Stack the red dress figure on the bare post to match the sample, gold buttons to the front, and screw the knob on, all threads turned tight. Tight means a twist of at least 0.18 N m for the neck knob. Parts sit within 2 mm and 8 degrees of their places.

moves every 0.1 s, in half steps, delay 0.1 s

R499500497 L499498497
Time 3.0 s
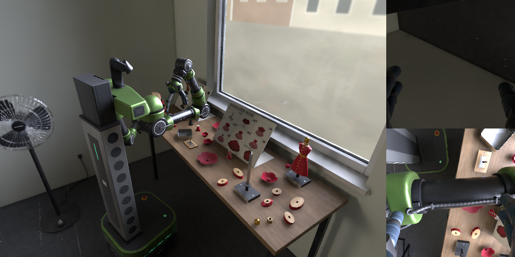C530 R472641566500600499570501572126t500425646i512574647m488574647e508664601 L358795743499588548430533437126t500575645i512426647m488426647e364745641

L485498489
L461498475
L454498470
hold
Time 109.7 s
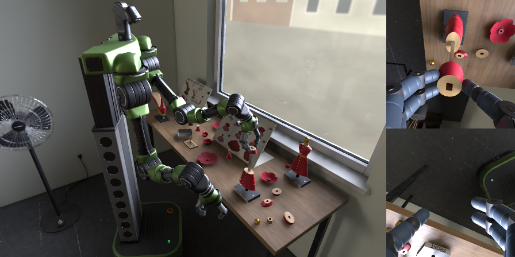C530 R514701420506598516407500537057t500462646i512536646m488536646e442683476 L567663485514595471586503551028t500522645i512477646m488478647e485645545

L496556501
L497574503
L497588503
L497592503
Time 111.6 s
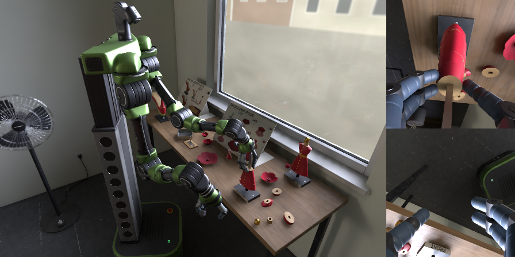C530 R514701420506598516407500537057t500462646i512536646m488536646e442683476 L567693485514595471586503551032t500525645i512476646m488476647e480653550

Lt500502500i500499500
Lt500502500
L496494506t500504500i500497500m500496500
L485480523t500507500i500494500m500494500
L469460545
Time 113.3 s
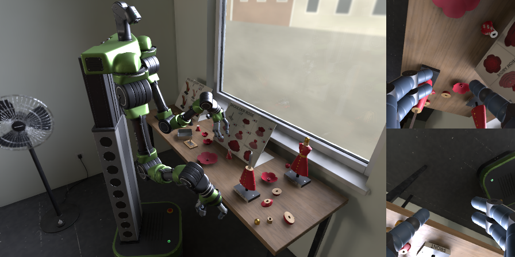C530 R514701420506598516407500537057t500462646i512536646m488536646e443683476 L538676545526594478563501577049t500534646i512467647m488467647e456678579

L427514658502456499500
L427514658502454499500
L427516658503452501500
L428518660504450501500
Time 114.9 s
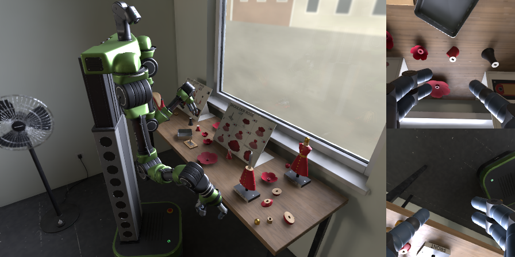C530 R514701420506598516407500537057t500462646i512536646m488536646e443683476 L494690652526595518449498586049t500534646i512467647m488467647e424684594

L429532657501438502500
L427534656500438500500
L426538654500436500500
L426540654497436499500
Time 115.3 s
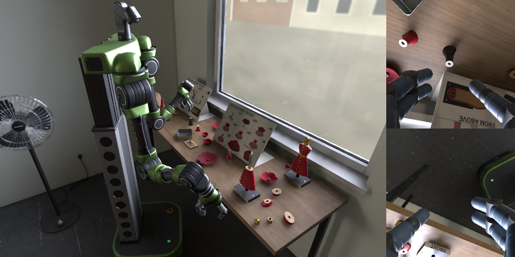C530 R514701420506598516407500537057t500462646i512536646m488536646e443683476 L483695678518595524422498563049t500534646i512467647m488467647e433684601

L425546652497434497500
L425550652495432498500
L427558645492430496500
L430562636490430495500
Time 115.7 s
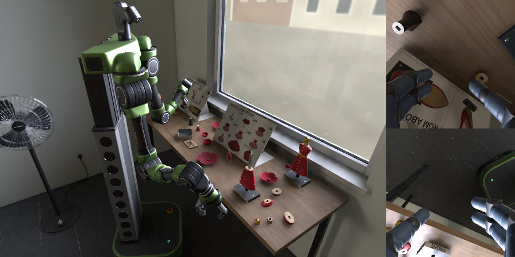C530 R514701420506598516407500537057t500462646i512536646m488536646e443683476 L471703704509596527405501530049t500534646i512467647m488467647e440681616

L436566617485432495500
L444566597483434493500
L456560571483444493500
L468548548485456495500
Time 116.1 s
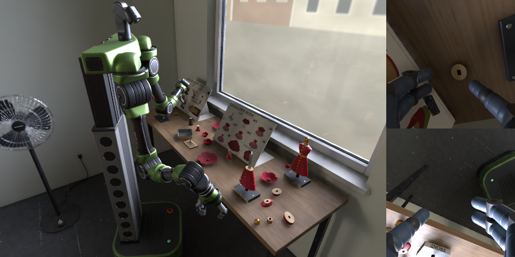C530 R514701421506598516407500537057t500462646i512536646m488536646e443683476 L461714725502598521401504490049t500534646i512467647m488467647e445673637

L481530524490474497500
hold
hold
hold
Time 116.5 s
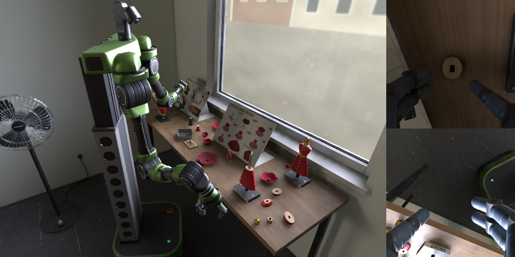C530 R514701421506599516407500537057t500462646i512536646m488536646e443683476 L457721732501599514405505471049t500534646i512467647m488467647e445667647

L497498499
hold
L497510499497498499500
L497532497492494501500
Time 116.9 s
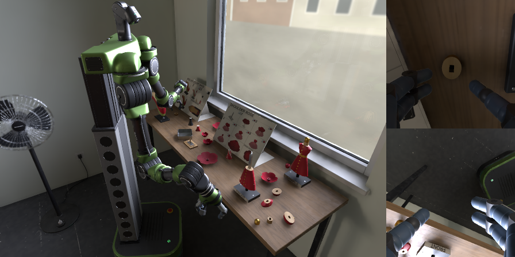C530 R514701421506599516407500537057t500462646i512536646m488536646e443683476 L457721732501599514405505470049t500534646i512467647m488467647e445667647

L499548496490492502500
L499552498
L499542498
L499528498
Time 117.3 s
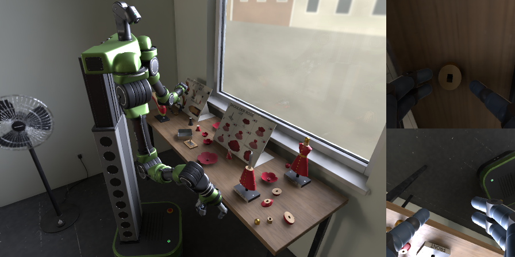C530 R514701421506599516407500537057t500462646i512536646m488536646e443683476 L457729731500600509406503467049t500534646i512467647m488467647e446665650

L499514498
hold
hold
L497500499t500496500i500504500m500505500
Lt500488500i500512500m500513500
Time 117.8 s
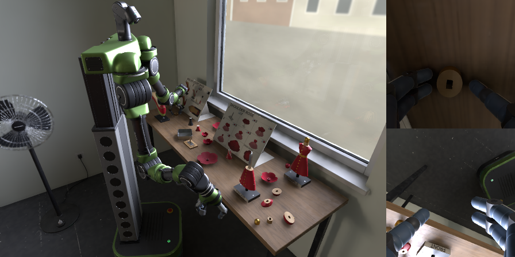C530 R514701421506599516407500537057t500462646i512536646m488536646e443683476 L457732731500600509406503467049t500534645i512467647m488467647e446664651

Li500512500
Lt500488500i500512500m500512500
L499500498t500495500i500505500m500506500
Lt500497499i500502499m500503499
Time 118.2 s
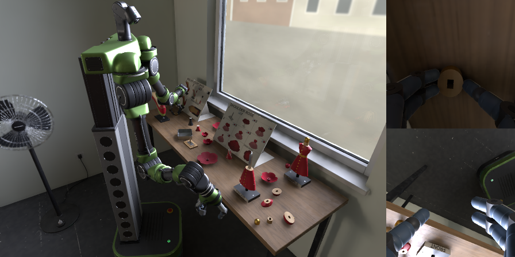C530 R514701421506599516407500537057t500462646i512536646m488536646e443683476 L457732731499600509406503467029t500524646i512478647m488478647e446664651

Lt500491497i500505498m500506497
Lt500486495i500509497m500510496
Lt500485495i500510497m500511496
Lt500485495i500511496m500512496
hold
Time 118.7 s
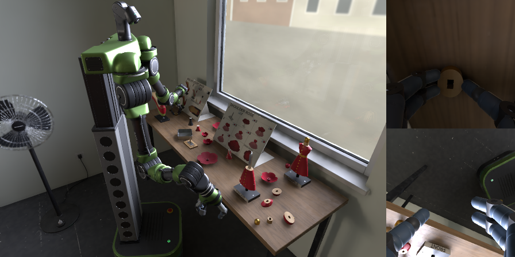C530 R514701421506599516407500537057t500462646i512536646m488536646e443683476 L457732731500600509406503467027t500523645i512479646m488479647e446664651

hold
L505484492503510501500i500511497
L512466481503520503500
L522446467507532502500
L529434451508540504500
L536428436510548503500
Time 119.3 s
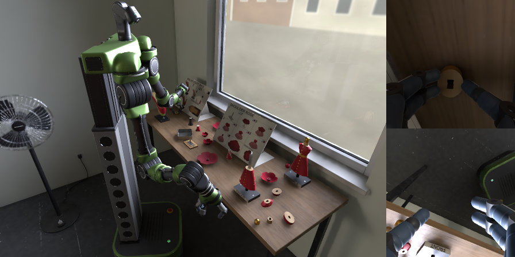C530 R514701421506599516407500537057t500462646i512536646m488536646e443683476 L459728729500599511403502476027t500523645i512478646m488479647e446668646

L541426424510552503500
L548428408509556501500
L552428396509558501500
L558430383509560501500
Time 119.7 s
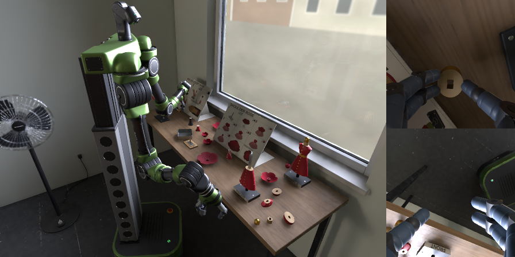C530 R514701421506599516407500537057t500462646i512536646m488536646e443683476 L466715717502599516400502505027t500523645i512478646m488479647e445676631

L560432376508560499500
L560438372508560499500
L561442369508560499500
L563446369506560500500
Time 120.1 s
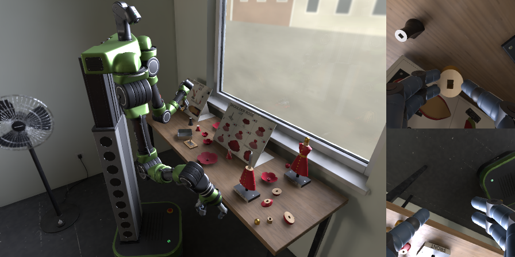C530 R514701420506599516407500537057t500462646i512536646m488536646e443683476 L476704697509598520408500539027t500523645i512478646m488479647e440681614

L563450369506558500500
L563454367506558498500
L563456367506556498500
L562458365506556498500
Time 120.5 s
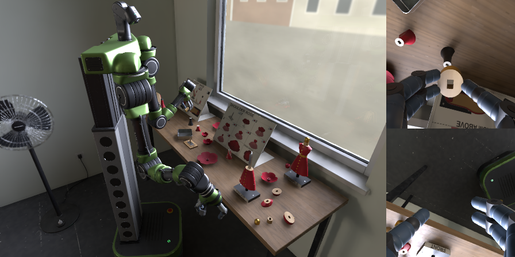C530 R514701420506599516407500537057t500462646i512536646m488536646e443683476 L486695674515597521426497568027t500523645i512478646m488479647e434684601

L564460364506556498500
L564462364505556496500
L564462364503556497500
L564464364502556495500
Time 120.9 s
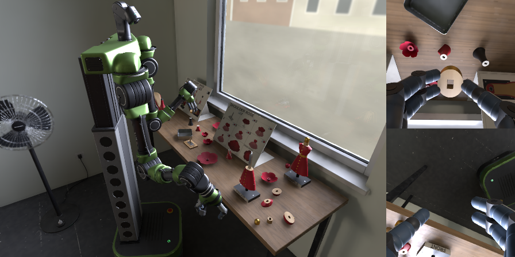C530 R514701420506599516407500537057t500462646i512536646m488536646e443683476 L497688651523596519452494587027t500523645i512478646m488479647e427684596

L564466364502556495500
L564466364504554494500
L564466364505554496500
L563466362503552497500
